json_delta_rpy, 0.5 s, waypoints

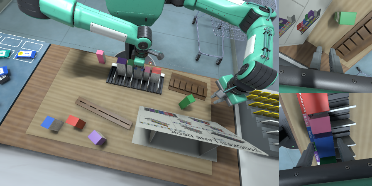R 466 47 123, 1 0 -100, 99 -16 1, 52. L 655 396 196, 0 0 -100, -95 -30 0, 18. Base. Camera 876 19 728, -39 5 -92, -3 100 7

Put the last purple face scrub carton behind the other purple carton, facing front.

{"right": {"position": {"x": 41.6, "y": -20.1, "z": 55.0}, "rotation": {"roll": -1.7, "pitch": 0.3, "yaw": 7.0}, "grip": 0.58}, "left": {"position": {"x": -0.6, "y": 0.0, "z": 0.4}}}
